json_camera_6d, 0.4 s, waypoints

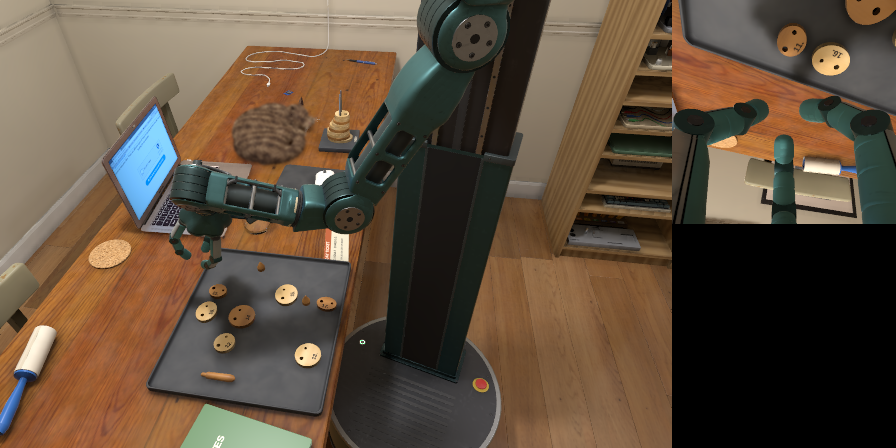R -284 63 984, -30 71 64, -31 56 -77, 31, tips 0 -24 152, 21 12 152, -20 12 152. Base. Camera 827, -2 -75 -67
{"arm": {"position": [-0.284, 0.063, 0.984], "rotation": [0.903, 0.427, -0.049, -0.309, 0.565, -0.765], "gripper": 0.031, "thumb": [0.000, -0.024, 0.152], "index": [0.021, 0.012, 0.152], "middle": [-0.020, 0.012, 0.152]}, "base": [0.000, 0.000, 0.000]}

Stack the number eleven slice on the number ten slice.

{"arm": {"position": [-0.267, 0.128, 1.041], "rotation": [0.924, 0.243, -0.296, -0.383, 0.623, -0.683], "gripper": 0.031, "thumb": [0.000, -0.024, 0.152], "index": [0.021, 0.012, 0.152], "middle": [-0.020, 0.012, 0.152]}, "base": [0.000, 0.000, 0.000]}
